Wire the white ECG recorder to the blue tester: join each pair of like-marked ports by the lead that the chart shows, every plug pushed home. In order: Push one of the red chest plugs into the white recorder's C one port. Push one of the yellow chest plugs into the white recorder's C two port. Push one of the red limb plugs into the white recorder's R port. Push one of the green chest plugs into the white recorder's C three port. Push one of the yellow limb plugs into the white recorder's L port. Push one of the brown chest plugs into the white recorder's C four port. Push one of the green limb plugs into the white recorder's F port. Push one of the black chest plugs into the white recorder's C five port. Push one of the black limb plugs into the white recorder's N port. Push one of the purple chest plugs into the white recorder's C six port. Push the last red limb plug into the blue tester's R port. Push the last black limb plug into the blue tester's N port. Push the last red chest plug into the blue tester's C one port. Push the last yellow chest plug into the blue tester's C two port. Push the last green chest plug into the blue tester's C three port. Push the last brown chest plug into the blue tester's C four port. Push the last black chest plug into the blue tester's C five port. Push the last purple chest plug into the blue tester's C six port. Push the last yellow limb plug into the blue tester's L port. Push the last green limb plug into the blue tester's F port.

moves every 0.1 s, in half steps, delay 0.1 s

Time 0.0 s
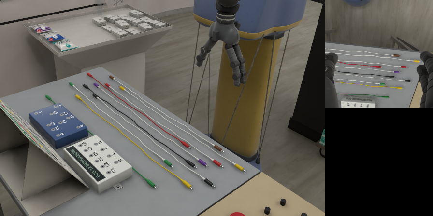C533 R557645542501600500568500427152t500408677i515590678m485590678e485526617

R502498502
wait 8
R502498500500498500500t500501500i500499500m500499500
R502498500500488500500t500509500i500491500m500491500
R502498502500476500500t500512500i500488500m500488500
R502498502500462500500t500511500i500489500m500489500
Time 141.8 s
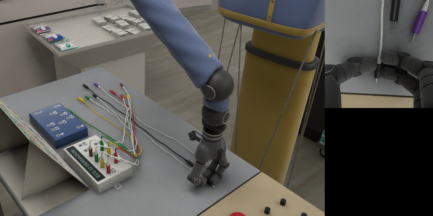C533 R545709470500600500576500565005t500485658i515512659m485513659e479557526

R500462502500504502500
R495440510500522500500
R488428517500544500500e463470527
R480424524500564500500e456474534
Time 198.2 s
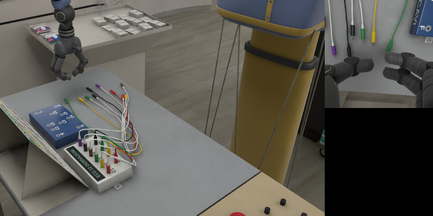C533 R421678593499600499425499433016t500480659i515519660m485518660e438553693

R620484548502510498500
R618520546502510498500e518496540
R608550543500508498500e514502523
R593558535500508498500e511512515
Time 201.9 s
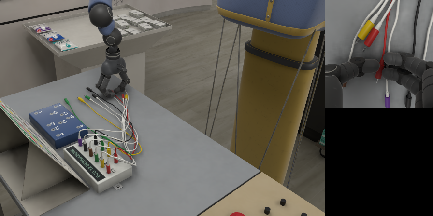C533 R458706603500600500421500439004t500490657i515516659m485516659e439563694

R507404487498500498500t500502499m500498499
R492398457491504493500i500498499
R473406427483510486500t500503498m500497499
R452424399474516479500i500497499e499470508
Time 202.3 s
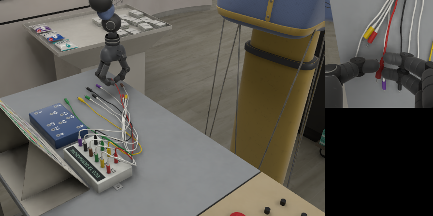C533 R457688596503600495419499441004t500490658i515516659m485516659e440556698

R441442386466520477500t500504498m500496499
R435452379462522478500i500497499
R437456379460522478500t500505497i500496498m500496498
R438458377456524480500m500495498
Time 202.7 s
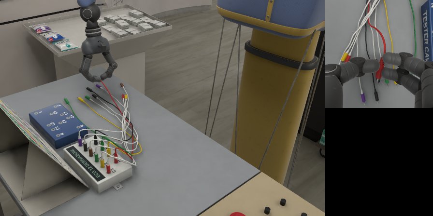C533 R445676572516594471412500453003t500490658i515515659m485516659e439555696

R440462376452528481500t500506497
R442470376447530483500t500507496i500496498m500494497e501522494
R442476374445532485500i500495498e499526490
R442482374443536488500t500507495m500493497
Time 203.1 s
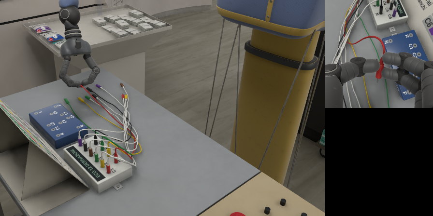C533 R433670548520580443405501468002t500490658i515515659m485516659e439557695

R446486374442538492500t500508495i500494498
R455500389440536496500m500492497
R463512406440536498500t500509494i500494497
R478532442442532500500
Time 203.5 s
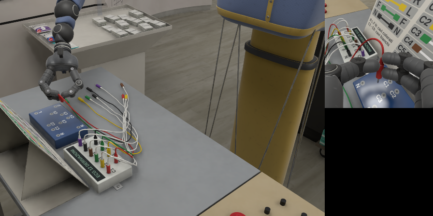C533 R420667518505546411400500494002t500490658i515514659m485515660e439574686

R493548473447528503500t500510494i500493497m500491496e526614464
R502556496453524505500e532616463
R506552501459520506500t500511493i500492496m500490495
R508544503469516505500
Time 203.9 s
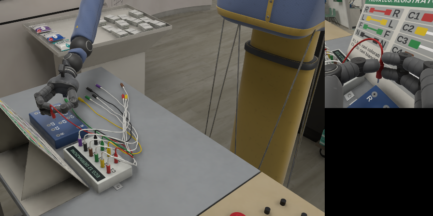C533 R417676512489514402401500511002t500491658i515514659m485515660e444596679

R504522502482510502500t500512492i500491496m500489495
hold
R504498500t500513491i500490495m500488494
R504498500498502502500
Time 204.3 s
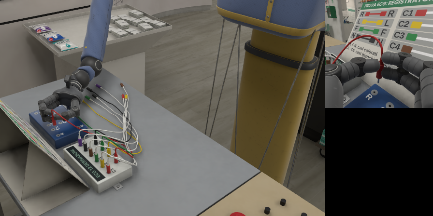C533 R417680513483503401401501517001t500491658i515513659m485515660e447602677

R504498500t500514490i500490494m500487493
hold
hold
R506508501t500515490i500489494m500486493
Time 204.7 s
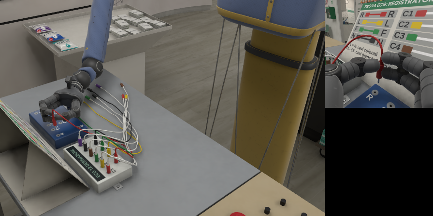C533 R417680513483502402401500517001t500491658i515513659m485515660e447603677

R508520501t500516489i500488493
R510526501
R508522499t500517488m500485492
R506516497
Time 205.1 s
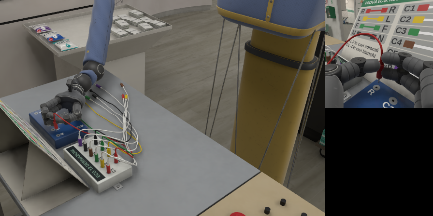C533 R418685513483502402401500517001t500491658i515513659m485516660e449607676

R503510494502500500500
R503506492
R503504494
R504506502500500502500
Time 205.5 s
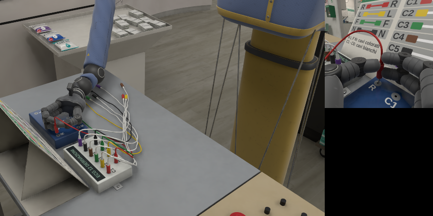C533 R418687511483503402401500517001t500491658i515513660m485516660e449608674

R505506509502500504500e500502496
R507508509501500506500e498502496
R505508507
hold
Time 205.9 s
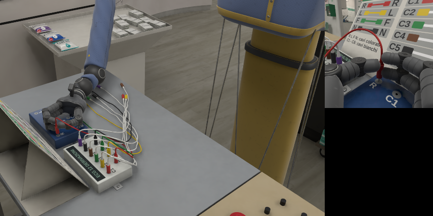C533 R419689512483503402402497517001t500491659i515513659m485516660e449608674

R502502504
hold
hold
R502506504
R502512504
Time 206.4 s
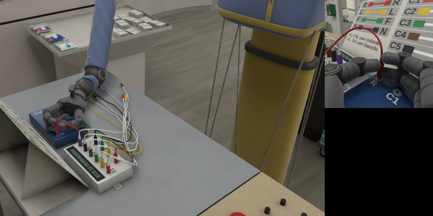C533 R419689512483503401401497517001t500491659i515513659m485516660e449609673

R502518504
R504522504
R504522504
R504518504i500487493m500484492
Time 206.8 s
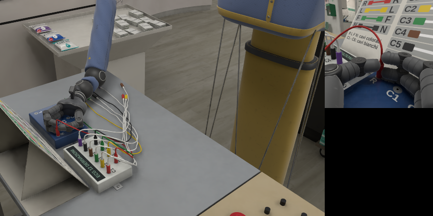C533 R419691512483502401402497517001t500491659i515513659m485515660e450610673

hold
hold
R504510504
R504504504
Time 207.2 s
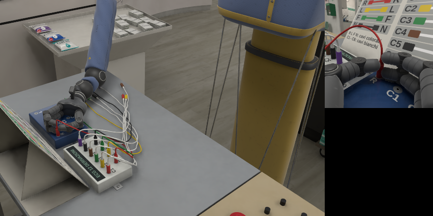C533 R419691512483503402402497517001t500491659i515513659m485515660e450610673

R504502504
hold
hold
Rt500515488i500489493m500486492
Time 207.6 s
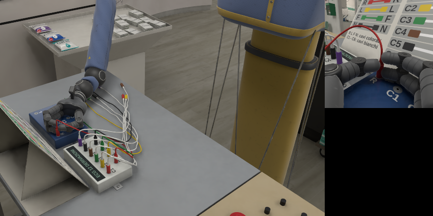C533 R419691513483503402402497517001t500491659i515513659m485515660e450610673

Rt500505494i500496497m500493496
Rt500492500i500504500m500502499
Rt500487502i500507501m500505500
Rt500486501i500509501m500507500
Rt500492500i500505501m500505501
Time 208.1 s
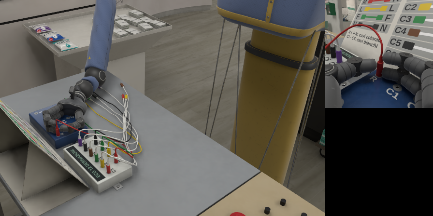C533 R419691513483504402402497517016t500480660i515519660m485519660e450610674

Rt500498499m500502500
hold
R503496506
R505494515
R506490523
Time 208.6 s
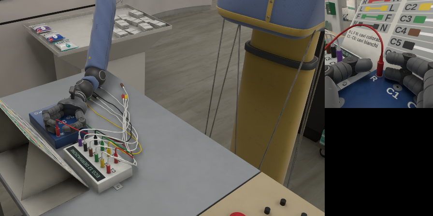C533 R419691514483504402402497517021t500478659i515521660m485521660e450609675

R506488523
R504490518
hold
hold
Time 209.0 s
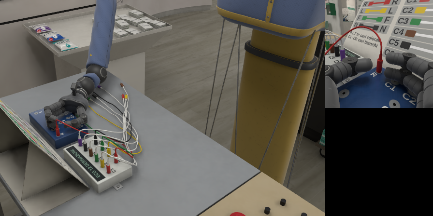C533 R420690518483503402402497517021t500478659i515521660m485521660e450607678

hold
hold
R503474506508500499500t500502499i500499499m500499499e487466513
R505446515516500498500t500505498i500497499m500497499e475430534
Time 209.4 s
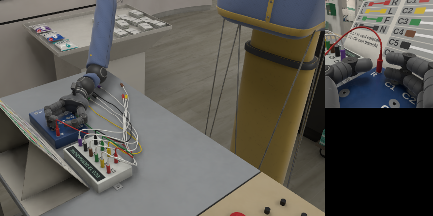C533 R420690518483504402402497517020t500478659i515521660m485521660e449605679

R504416522526500497500t500503499i500499499m500499499e468394557
R509402527533498495500t500504498i500497499m500497499e471376568
R508398539543490494500t500506497i500495498m500495498
R507408551549482493500t500506497i500495498m500495498
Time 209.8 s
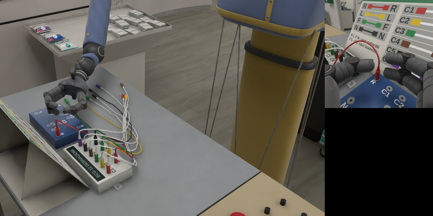C533 R421673523483523404401497516014t500482657i515518659m485518659e443580692

R504436563551474495500t500497502i500501501m500501501
R505466571553464497500i500503502m500503502
R503484575552458499500
R503488575554456503500
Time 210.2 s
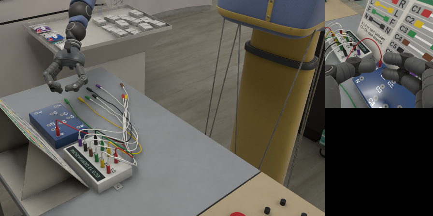C533 R422664536502556417400497496013t500481658i515517659m485518659e443561701

R505490577554456507500
R508490581557454512500
R509494591559452516500
R512502604558454522500
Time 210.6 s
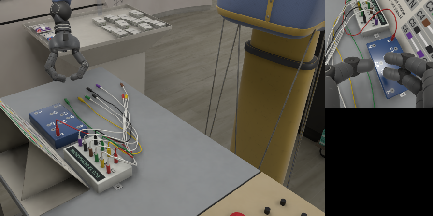C533 R424664554518582446407497464015t500480658i515518660m485518660e440555697

R515514618554458525500e483482468
R516526626546464525500e493484489
R516534628538472522500
R515544630530480519500
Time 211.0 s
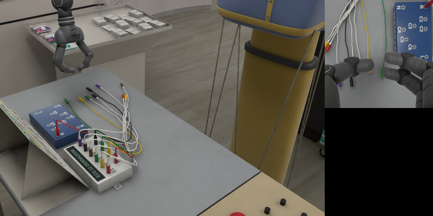C533 R426668580512597481420498439015t500480658i515518660m485518660e440551698

R516548626525484516500
R515552616521488514500
R513554596517492512500
R508556557
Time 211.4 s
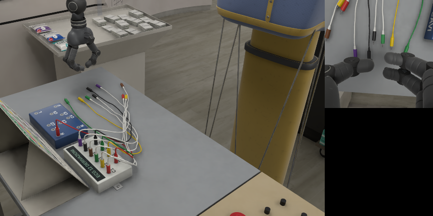C533 R428679606502600497428500431015t500480658i515518660m485518660e444551706

R504548520504498502500
R504528502
hold
hold
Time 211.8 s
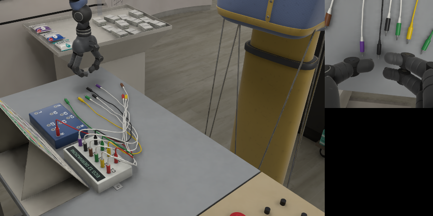C533 R429688610501600500428500430015t500480658i515518660m485518660e444553705

hold
hold
R495524508
R489552513
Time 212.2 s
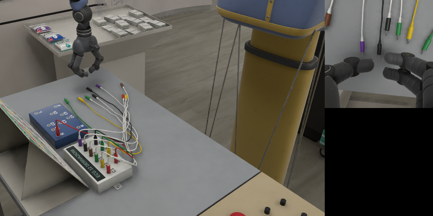C533 R429688611501600500428500430015t500480658i515518660m485518660e444553706

R484572517e494518483
R484574517500500502500
R495562510
R508544499
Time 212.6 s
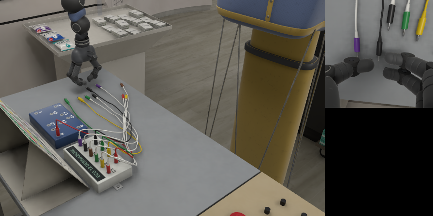C533 R425704614501600501428501430015t500480658i515518660m485518660e442558701

R520520484
R529506473
R533500469
R531500473
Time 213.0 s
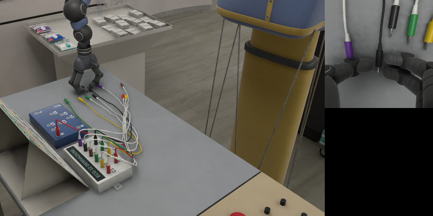C533 R429709610500600500428500430015t500480658i515518660m485518660e441561698

R518500484
Ri500501501
Rm500501501
R504500500t500499501
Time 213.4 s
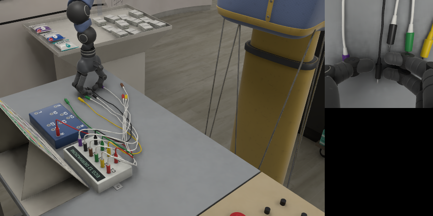C533 R432709607500600500428500430015t500480658i515518659m485518659e441561697

hold
R502502500
Rt500504501i500497501m500497501
Rt500505501i500496501m500496501
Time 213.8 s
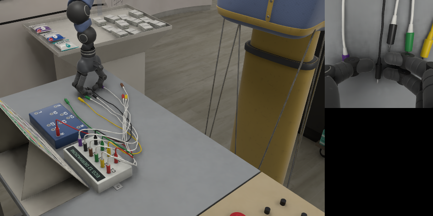C533 R432709607500600500428500430015t500481658i515518660m485518660e441561697

Rm500495500
Rt500504500i500495500m500495500
Rt500503500i500495500m500495500
Rt500498500m500501500
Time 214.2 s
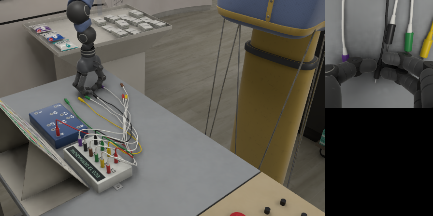C533 R432708607500600500428500430005t500485658i515513660m485513660e441561697

Rt500499500i500500501m500499500
R502504502t500506496i500495497m500494497
Rt500513493i500490495m500489495
Rt500518489i500486492m500485492
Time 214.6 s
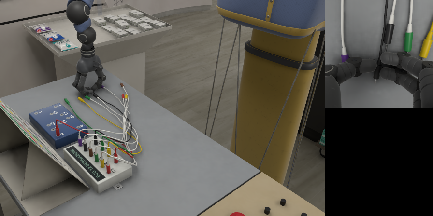C533 R432709607500600500428500430003t500486657i515511659m485512659e441561697

R504498502t500516490
R504482502t500514492i500489494m500488494
R504458500t500512493i500490495m500490495
R507426495t500510494i500492496m500491496
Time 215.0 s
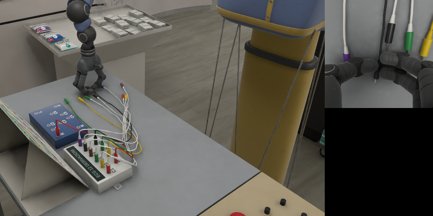C533 R432705608500600500428500430002t500487657i515511659m485512659e441560698

R509402487498502498500t500508496i500494497m500493497e504462518
R508396457491508491500
R504402420480514482500i500494497m500492497
R499420391470522473500t500509495i500493497
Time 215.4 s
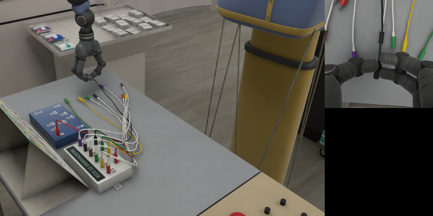C533 R433685598505600492425499434001t500487658i515510659m485511659e442553701

R496434375463526468500
R495446365455530467500t500510494i500492496m500491496
R495454363449534469500t500511494
R499462363444538472500
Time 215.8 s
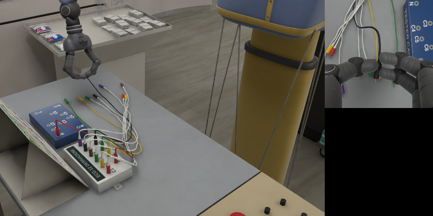C533 R432674570522590461412500452001t500487658i515509659m485511660e441554700

R501470363440540476500t500512493i500491496m500490495
R503482372440542480500e507528507
R506490382439542484500t500513492i500490495m500489494
R506500396441540490500
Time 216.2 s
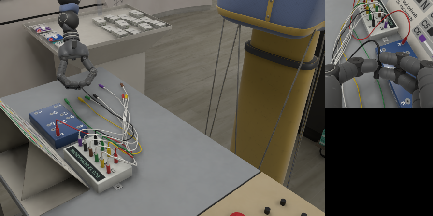C533 R432669541517563424402500479000t500487659i515509660m485511660e442560700

R508514414442536494500t500514491i500489494m500488494
R507522430444534497500
R506538456448532499500t500515490i500488493m500487493
R508552483449528503500
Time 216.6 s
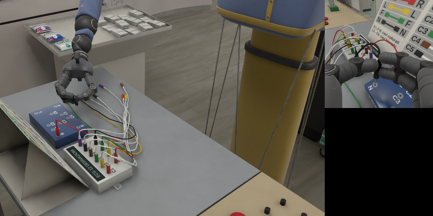C533 R432673526499531405400501502000t500487659i515509660m485511660e443578694

R506558499455526506500
R508552503461522504500t500516489i500487492m500486492e532614459
R506538503472516503500e526588462
hold
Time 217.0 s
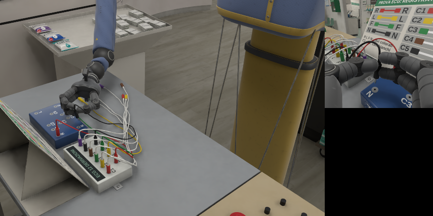C533 R432682525485506401401501515000t500487659i515509660m485511660e449598687

R504504500494504503500t500518489i500486492m500485492
R502498500t500517489
Rt500516490i500488493m500486493
R502498502500502500500i500487492
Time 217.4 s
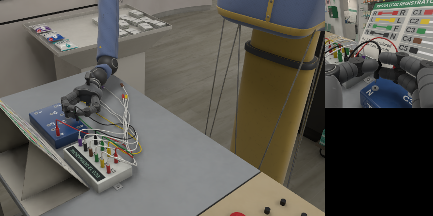C533 R432683526483503401401500517000t500488659i515510660m485511660e449601686

hold
R504502500
R504510500
R502516500
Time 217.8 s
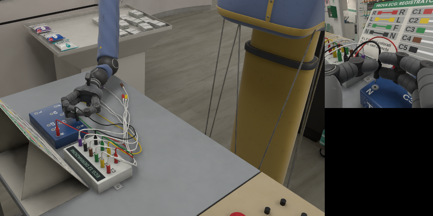C533 R432685526483503402402500517000t500487659i515510660m485511660e450602685

R502514496
R503508492
R501506492
R501506494
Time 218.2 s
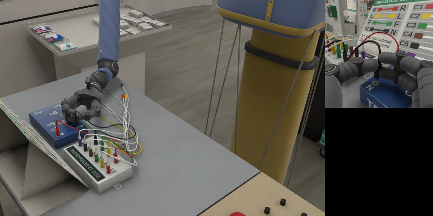C533 R432688525483503402402500517000t500487659i515510660m485511660e450604684

R502506498
R506506503500500502500t500518488i500485491m500484491
R511508509501500510500t500518487
R513508511503500512500
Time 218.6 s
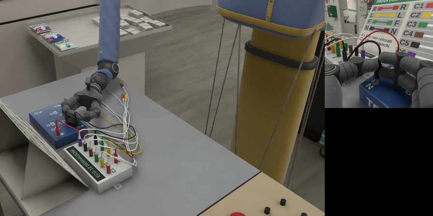C533 R433688525483503402402497517000t500488659i515509660m485511661e451605683

Rt500519487
R505502507
hold
hold
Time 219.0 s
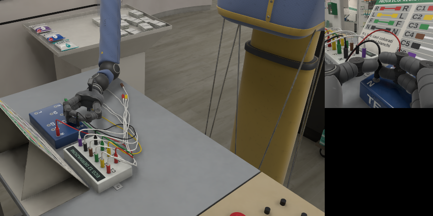C533 R433689525482503402402494517000t500488660i515509660m485511661e451605684

R503508506
R503514506i500484491m500482490
R506520505
R505522507
